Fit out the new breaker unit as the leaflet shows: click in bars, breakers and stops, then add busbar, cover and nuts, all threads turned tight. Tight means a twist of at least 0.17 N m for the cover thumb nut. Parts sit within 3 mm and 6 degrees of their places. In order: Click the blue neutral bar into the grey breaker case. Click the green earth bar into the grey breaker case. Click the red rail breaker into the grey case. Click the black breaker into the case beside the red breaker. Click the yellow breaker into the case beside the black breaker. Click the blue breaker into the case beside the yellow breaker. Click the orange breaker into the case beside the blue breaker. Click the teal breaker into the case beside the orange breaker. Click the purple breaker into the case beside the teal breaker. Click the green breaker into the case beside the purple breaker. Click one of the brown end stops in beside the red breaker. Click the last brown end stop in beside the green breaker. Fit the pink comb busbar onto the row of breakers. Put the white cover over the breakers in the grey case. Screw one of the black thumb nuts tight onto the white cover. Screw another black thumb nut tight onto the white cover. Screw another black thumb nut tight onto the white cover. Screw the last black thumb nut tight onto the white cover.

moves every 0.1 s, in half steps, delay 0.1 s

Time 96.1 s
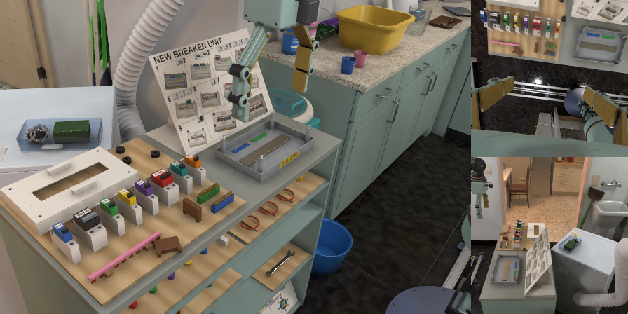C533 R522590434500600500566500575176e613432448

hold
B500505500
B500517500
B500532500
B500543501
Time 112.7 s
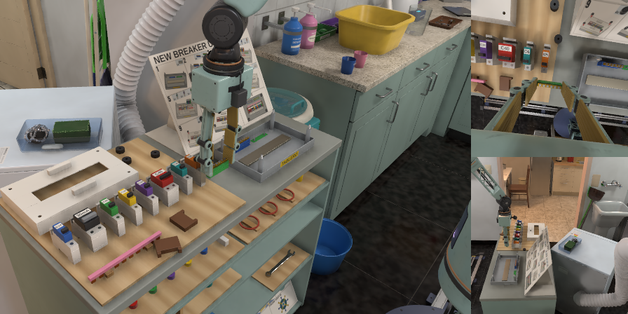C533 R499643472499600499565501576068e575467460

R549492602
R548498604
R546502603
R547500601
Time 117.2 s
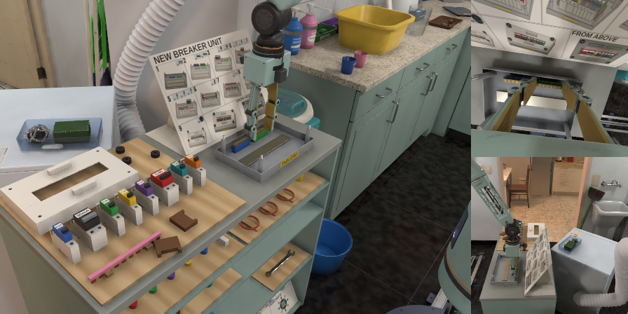C533 R527658534500600500565500576075e582475499

R490458486498508499500
R478448473499516497500
R460436452501528498500
R447436435501538498487
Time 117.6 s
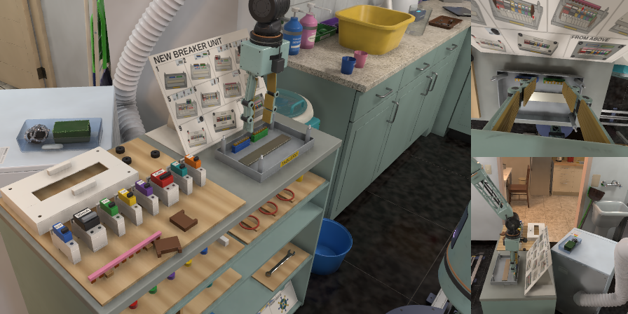C533 R524648529500600499572500569075e584471495

R437450420500544500500
R431464414500548500500
R428484411498550499500
R427494413497548501500
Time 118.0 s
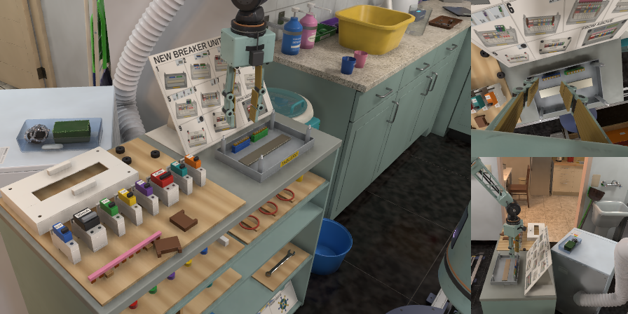C533 R508638509501600501593499536062e581467478

R429502413497548501500
R429502413497550501500
R427502413497550503500
R427500413499548504500
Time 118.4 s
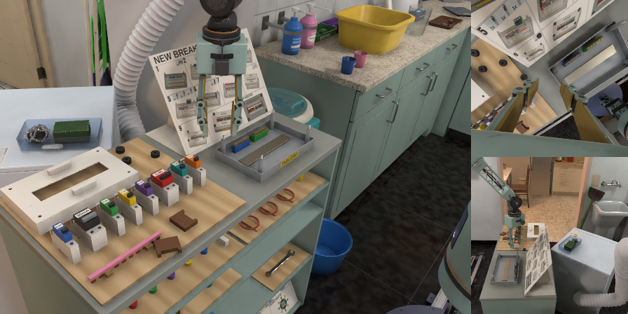C533 R492638490501600501600499498062e572471467

R429500411499548504500
R427502413499550504500
R429502413497550503500
R429506413497548503500
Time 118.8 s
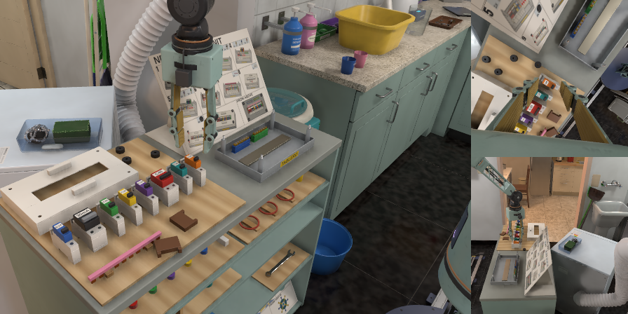C533 R476638471501600501592499461062e564477456

R436510422499544504500
R445514434499536504500
R461514454497526503500
R476512472497516503500
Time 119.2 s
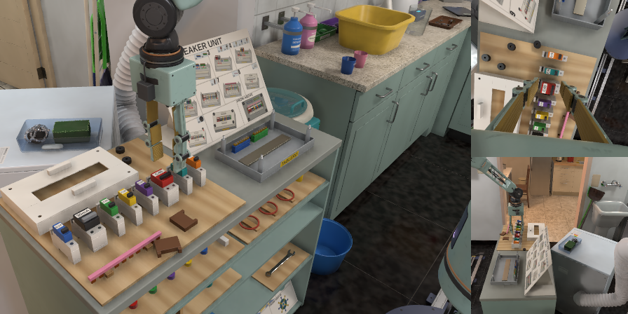C533 R464640456502600501577499436062e557484448

R491506490
R498502499
hold
R500500500499500502500
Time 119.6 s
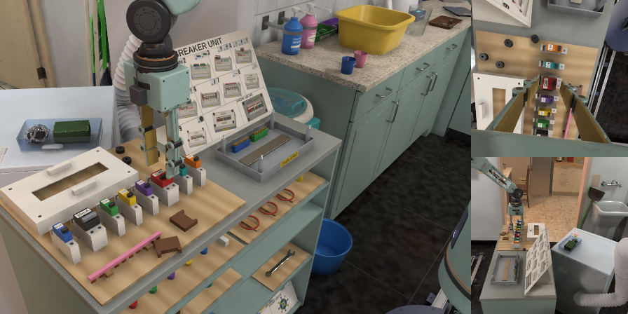C533 R463641455500600500576500434062e556484448

hold
hold
R500506500
R500514500
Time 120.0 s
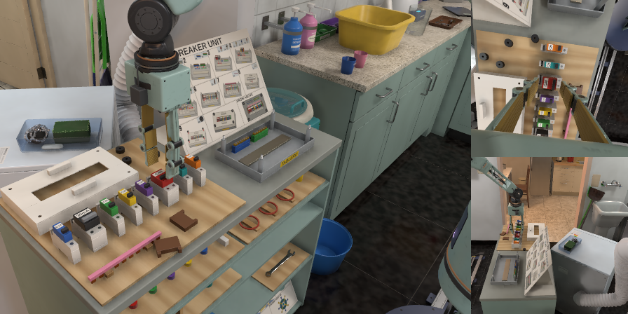C533 R463641455500600500575500434062e556484448

R500524500
R500528500
R500526500
R500520500
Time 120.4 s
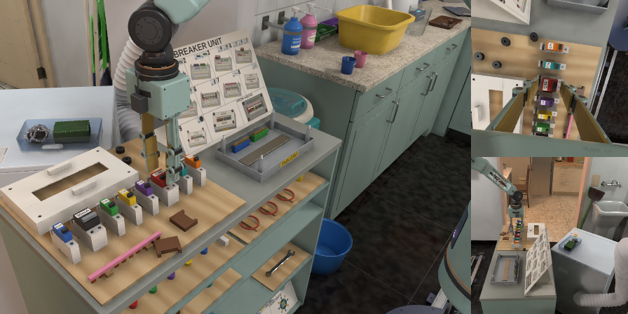C533 R463647455500600500575500434062e554487448

R500512500
R500508500
hold
hold
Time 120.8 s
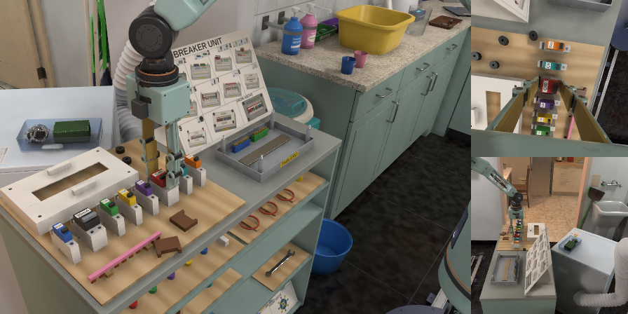C533 R463649455500600500576500434062e553488448

R500500500500500500469
hold
hold
hold
hold
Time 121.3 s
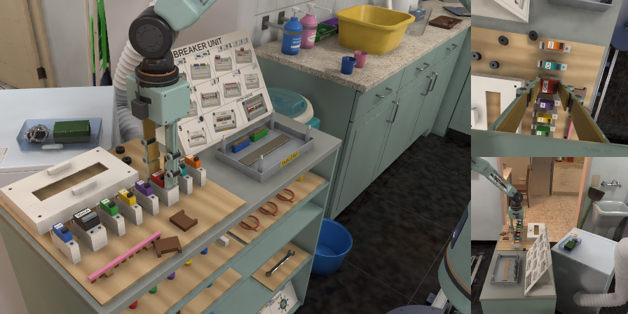C533 R463649455500600500576500434043e553488448

hold
hold
hold
R500490500
R500478500
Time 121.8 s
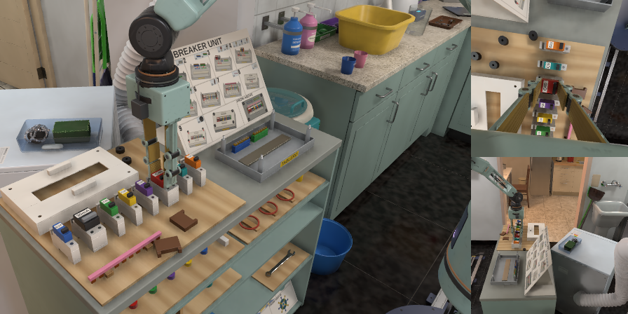C533 R463648455500600500576500434043e553488448

R500460500
R500442500
R502428501
R502422501
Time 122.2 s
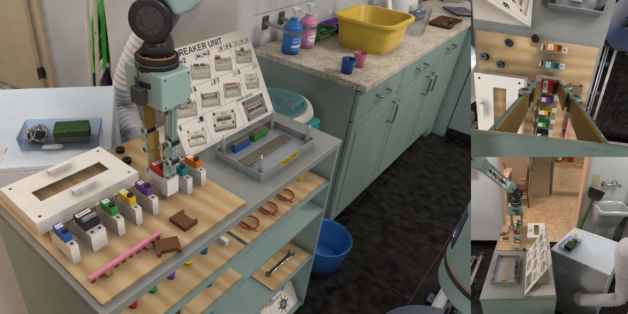C533 R463637455500600500576500434043e558482447

R504428506
R512440513
R531460526
R551478541
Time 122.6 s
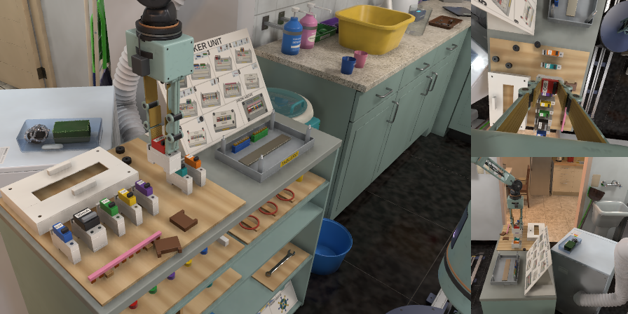C533 R467624458500600500576500434043e565474449

R569488558
R584494570
R589498572
R589498572
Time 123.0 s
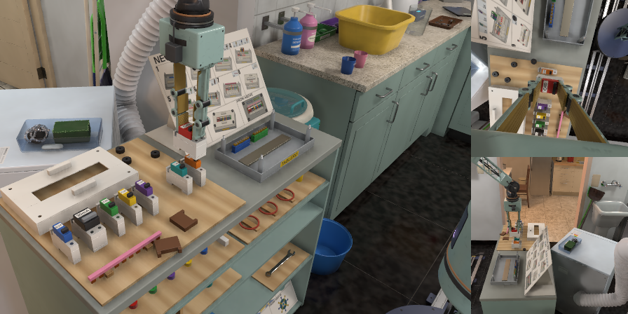C533 R484623472498600499576501434043e577465456

R589498574
R590500574
R589504574
R587508571
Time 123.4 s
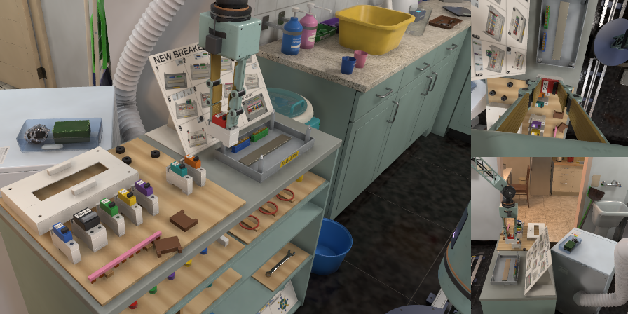C533 R501623486498600499576501434043e585459463

R579516566
R569522556
R547524540
R528518523
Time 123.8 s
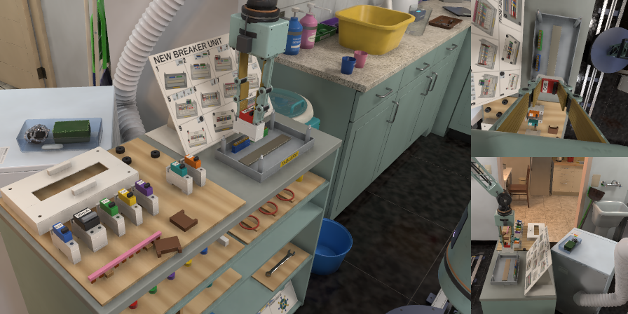C533 R518627501499600499575500434043e594456472

R511510510
hold
hold
hold
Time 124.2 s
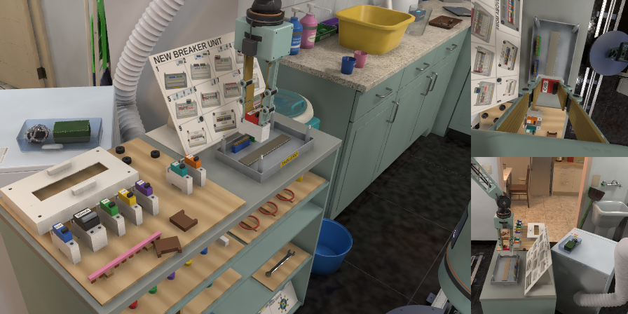C533 R520629502500600500576500434043e593456473

R498526499
R500552500
R500570500
R501566498
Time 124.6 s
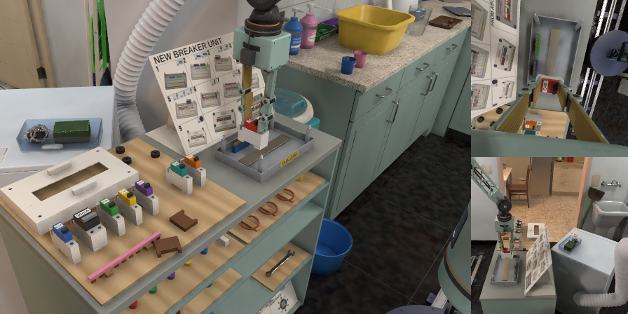C533 R520638502501600500576499434043e587461475

R501552498
R501534498
R502520501
R500520500
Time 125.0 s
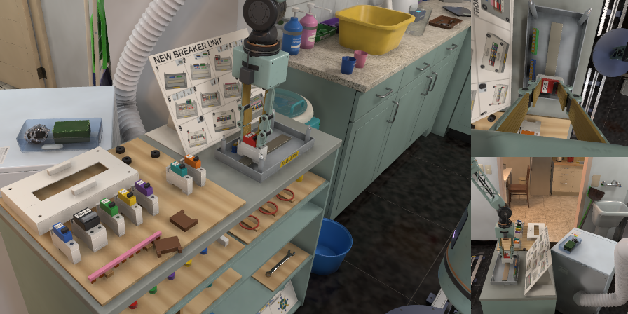C533 R520648502500600500576500434043e582466477

R500520500
R500520500
R500518500
hold
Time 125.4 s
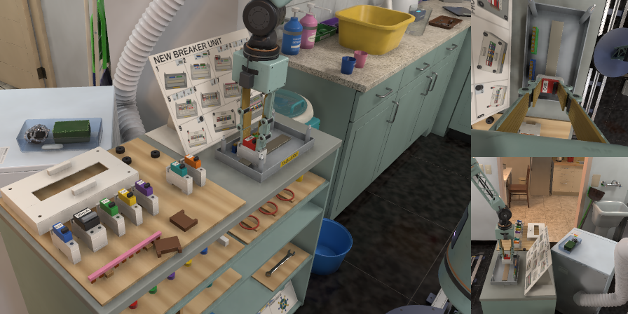C533 R520649502500600500576500434043e580467477

R500510500
R500502500
R500500500
hold
hold
R500500500500500500513
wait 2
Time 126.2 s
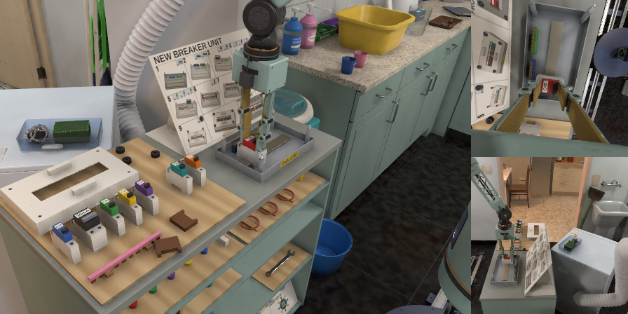C533 R520649502500600500576500434045e581467477

hold
hold
hold
R500492500
R500480500
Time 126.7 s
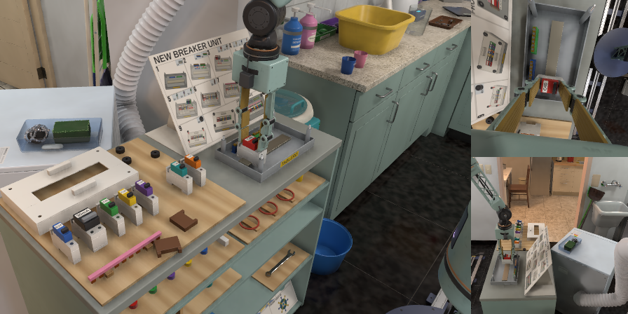C533 R520649502500600500576500434056e581466477

R497466497
R491456490500500500506
R474458476
R457468459
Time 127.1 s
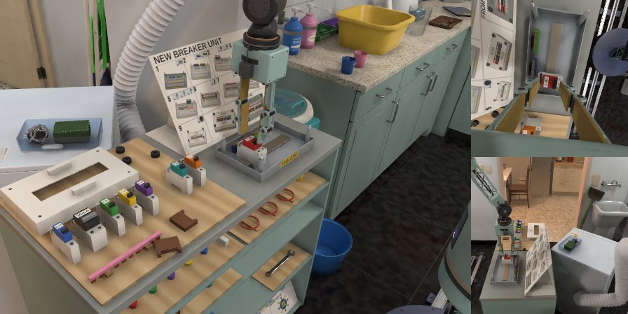C533 R517640499499600500575500434059e585462474

R436484441
R422494428
R415502421
R414502419
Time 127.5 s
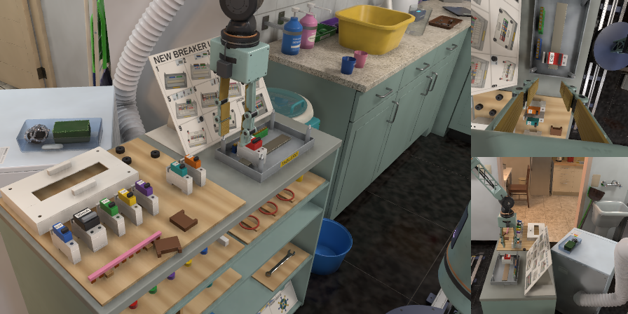C533 R501638484501600501575500434062e577466464

R414500419
R414502419
R413502421
R415502421
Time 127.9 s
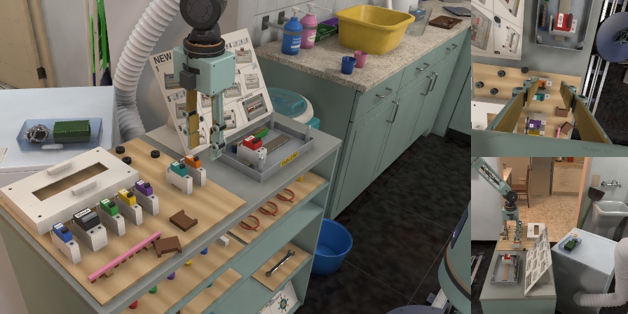C533 R483638466502600501575499434062e567473454

R413502421
R414502419
R414502419
R413500421
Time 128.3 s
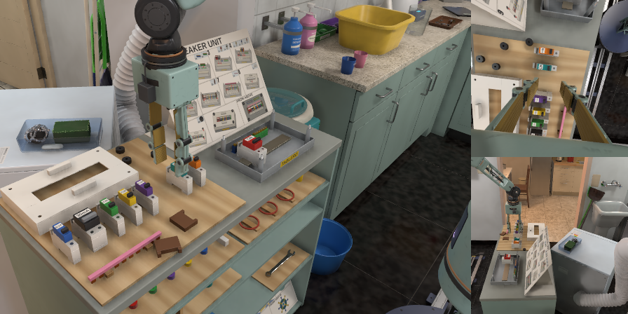C533 R466638451502600501575499434062e560480446

R412502420
R414502419
R413504421
R413506421
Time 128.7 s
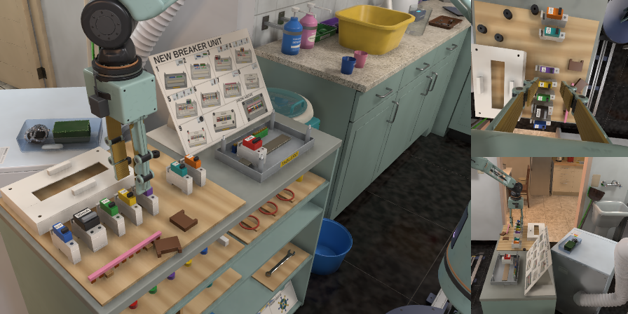C533 R445637431502600501575499434062e547496433

R422510428
R435514439
R453514458
R470514477
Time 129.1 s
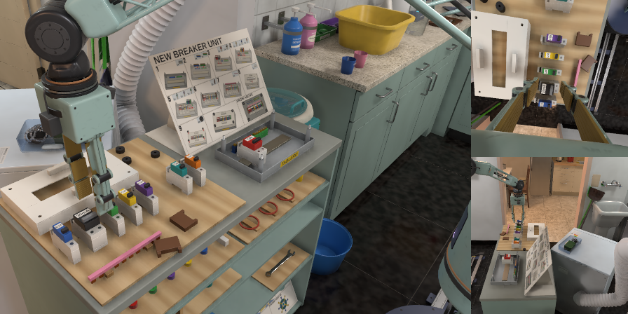C533 R431640417502600501576499434062e538510426

R486508491
R494504498
hold
hold
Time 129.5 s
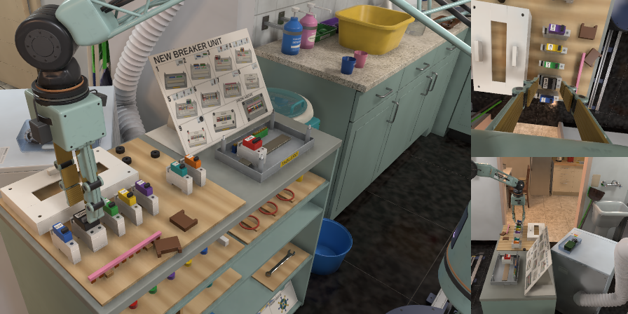C533 R429641416501600500576500434062e538511425

R500508500
R500516500
R499524502
R499526502
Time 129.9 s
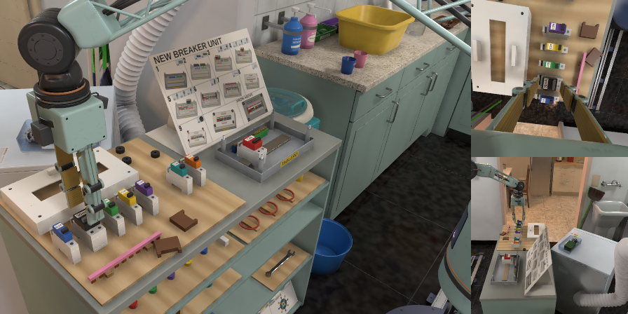C533 R429644416500600500576500434062e537512425

R500524500
R500520500
R500514500
R500508500
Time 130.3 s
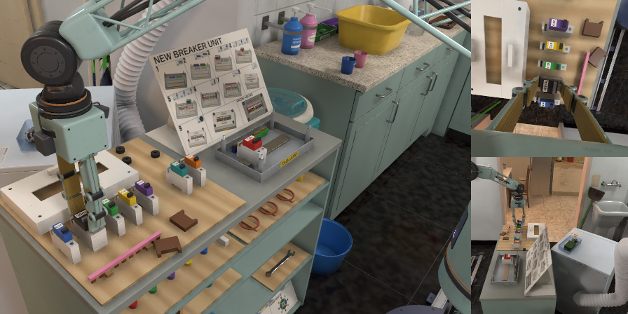C533 R429648416500600500576500434062e536514425

hold
hold
R500500500500500500469
hold
hold
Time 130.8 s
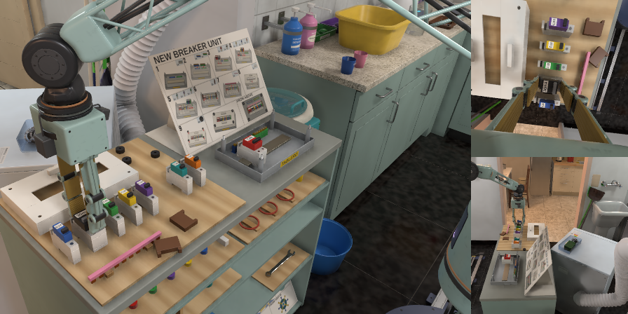C533 R429649416500600500576500434059e536514425

hold
hold
hold
hold
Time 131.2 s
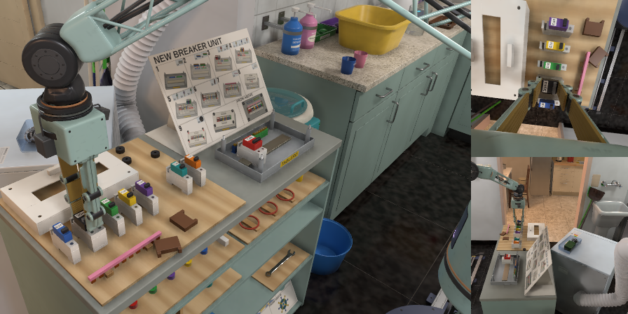C533 R429649416500600500576500434043e536514425

hold
R500492500
R500480500
R500460500
R500442500
R500426500
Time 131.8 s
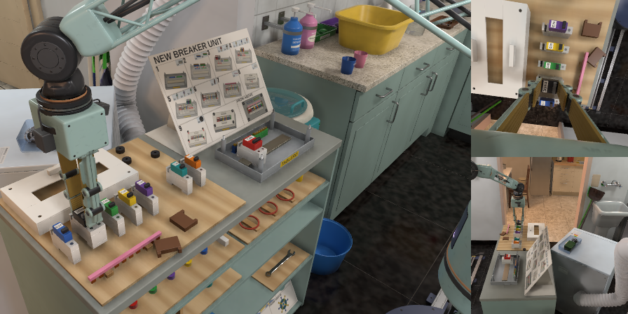C533 R429643416500600500576500434043e538510425

R502420501
R506428506
R512440513
R528460529
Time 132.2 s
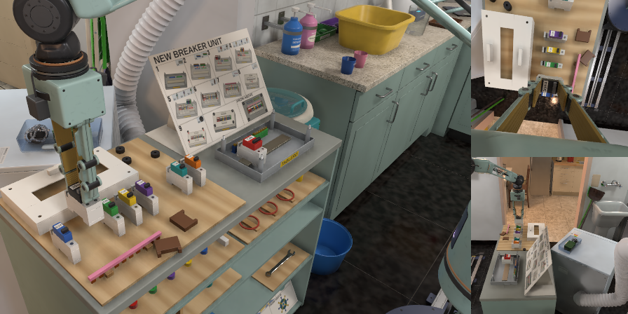C533 R430627417500600500576500434043e543503426

R547474546
R567488564
R578494574
R583496578
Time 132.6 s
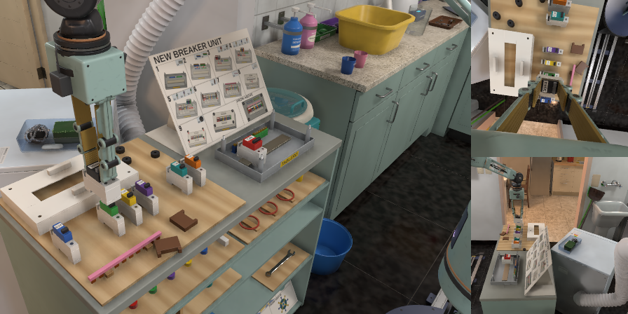C533 R442623428499600500576501434043e552488434

R585496579
R586498581
R584498581
R582498580
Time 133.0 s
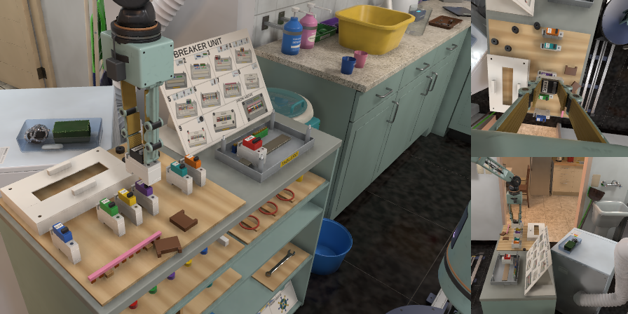C533 R460622446498600499576501434043e564475444

R584496581
R584498581
R584498581
R584498581
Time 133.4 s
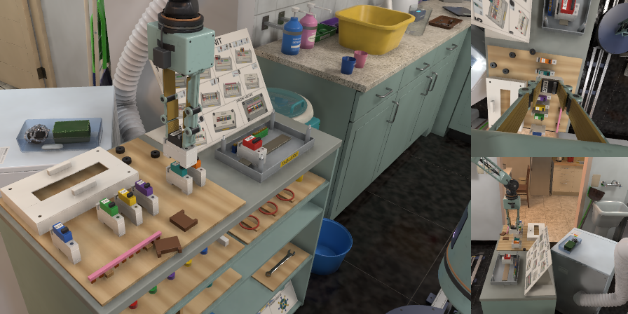C533 R479622463498600499576501434043e575466453

R584498581
R582498580
R582498580
R584498581
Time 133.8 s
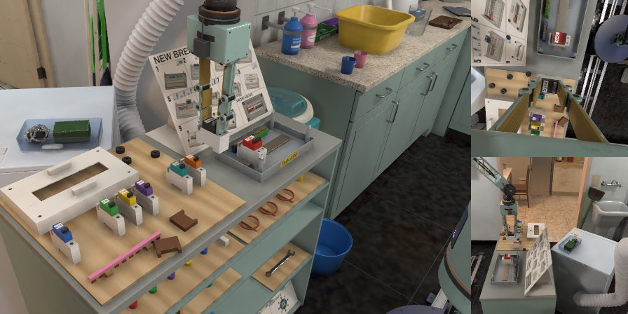C533 R497622481499600499576501435043e586459462

R584500581
R584504581
R580508579
R570516567
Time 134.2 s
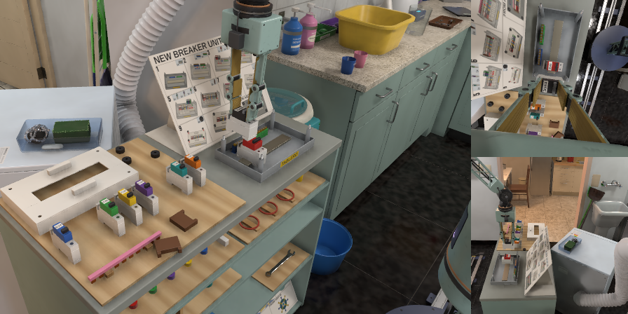C533 R516623499498600499576500435043e596454471

R553522553
R533524533
R517518519
R506510506
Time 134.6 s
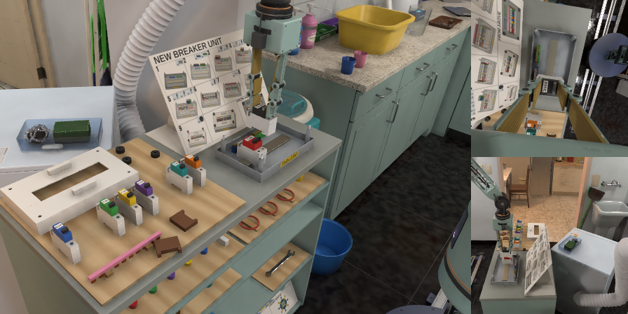C533 R526628509499600499575500434043e597455477

hold
hold
hold
R498526499
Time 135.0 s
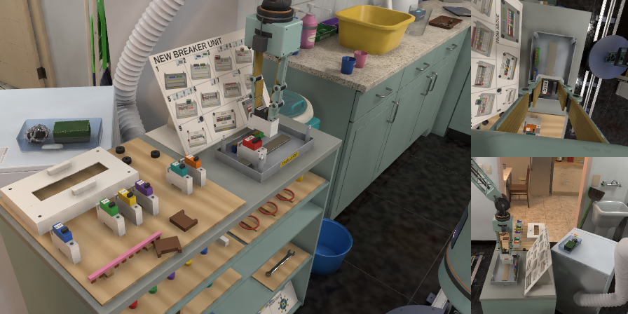C533 R527628509500600500576500434043e597455476

R498554499
R497570501
R500566500
R497550497
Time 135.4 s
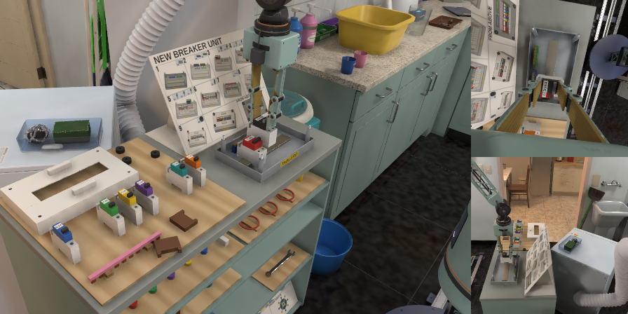C533 R526640509501600500576499434043e588462480

R498534495
R499520496
R498520499499500502500
R500520500
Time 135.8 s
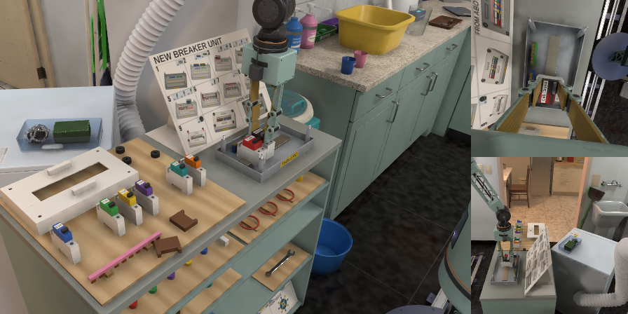C533 R526648508500600500576500434043e584465482

R500518500
R500518500
hold
R500510500
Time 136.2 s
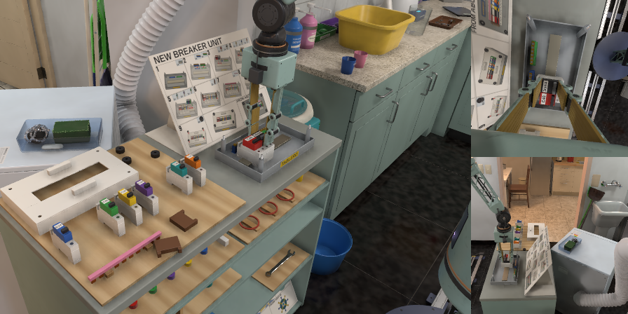C533 R526649509500600500576500435043e584466482

R500502500
R500500500
hold
hold
R500500500500500500513
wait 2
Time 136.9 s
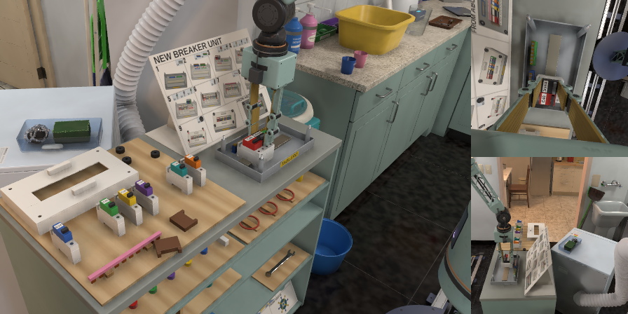C533 R526649509500600500576500435043e584465482

hold
hold
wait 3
R500492500
R500480500
